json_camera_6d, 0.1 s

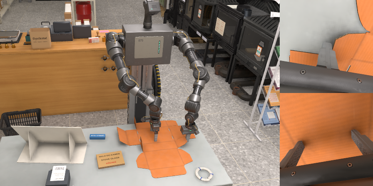R 101 306 2053, -4 85 52, -19 -52 83, 108. L 337 336 1999, -6 86 51, -98 5 -20, 0. Base. Camera 2162, 4 -85 -52
{"right": {"position": [0.101, 0.306, 2.053], "rotation": [-0.981, 0.069, -0.184, -0.193, -0.518, 0.833], "gripper": 0.108}, "left": {"position": [0.337, 0.336, 1.999], "rotation": [0.195, 0.516, -0.834, -0.979, 0.048, -0.199], "gripper": 0.000}, "base": [0.000, 0.000, 0.000]}

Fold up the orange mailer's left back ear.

{"right": {"position": [0.099, 0.315, 2.058], "rotation": [-0.980, 0.069, -0.184, -0.193, -0.520, 0.832], "gripper": 0.108}, "left": {"position": [0.324, 0.318, 1.983], "rotation": [0.195, 0.517, -0.833, -0.965, -0.051, -0.258], "gripper": 0.000}, "base": [0.000, 0.000, 0.000]}
